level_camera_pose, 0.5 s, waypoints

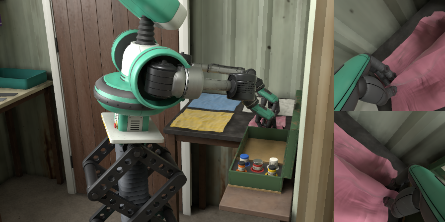R 403 693 1594, 1 100 0, 96 -1 -27, 0, tips 14 39 122, 24 49 125, 6 54 122, -10 42 56, -22 42 51. L 463 692 1774, 0 100 0, -90 0 44, 0, tips 16 -38 124, 28 -50 125, 6 -55 124, -10 -40 62, -21 -39 56. Base. Camera 1487, -1 34 94, 100 3 0
R601673649501600500596499473000t500500500i500500500m500500500r500500500l500500500 L616673694500600500410500544000t500500500i500500500m500500500r500500500l500500500 B500500500

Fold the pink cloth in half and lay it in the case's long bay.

R601674649500600500596500473000t505524489i494482492m500493496l501499501 L616674694500600501410500544001t503471486i492515493m499513493r500499495l500499497
